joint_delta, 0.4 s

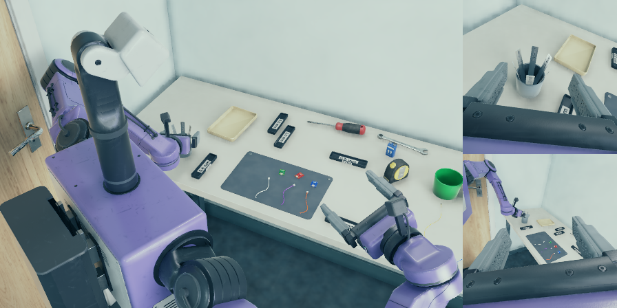R joints 148 114 57 122 133 83 -104, 369 -278 430, 20 98 -7, 91 -16 38, 94. L joints 121 78 18 137 -36 112 90, 425 430 111, 64 65 -41, 71 -70 0, 94. Torso joints 760. Base. Camera -192 -686 1104, 45 62 -65, 79 -61 -3

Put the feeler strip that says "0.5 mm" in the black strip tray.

R500500500501500500501500 L608684546499673379314432 B500500500
